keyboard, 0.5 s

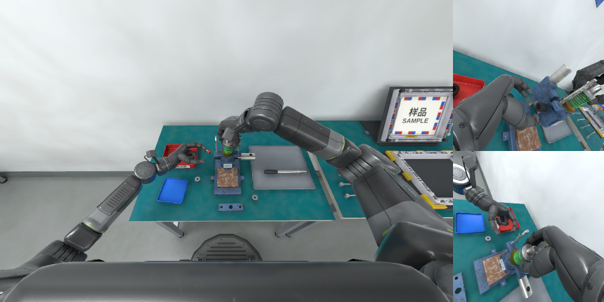R 9 423 359, -3 100 -1, -65 -1 76, 28, tips 15 24 124, 24 68 126, 6 68 126, -10 43 56, -22 42 50. L -102 518 378, 97 24 1, 1 0 -100, 48, tips 15 -15 124, 24 -78 125, 7 -79 125, -10 -40 66, -21 -39 59. Base. Head 0 52. Camera 1444, 0 79 61, 100 0 0

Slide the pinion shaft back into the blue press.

R> f4 x15 L> x1
